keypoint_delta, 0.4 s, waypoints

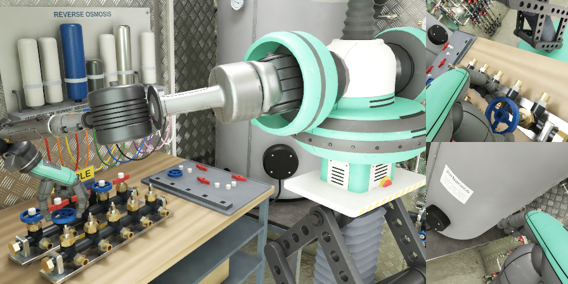R 448 111 1272, 0 100 -1, -13 1 99, 96, tips 15 -12 123, 21 106 124, 4 106 125, -13 107 122, -28 104 102. L -338 456 815, -1 100 0, -90 -1 -43, 49, tips 15 -13 124, 24 -76 125, 6 -77 125, -10 -42 56, -22 -42 51. Base. Camera 597, 0 32 95, 100 -1 0

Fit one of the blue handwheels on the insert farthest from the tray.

R500500500 L508509489510498502480500496t501485498i499508499m500508498r500501501l500500500
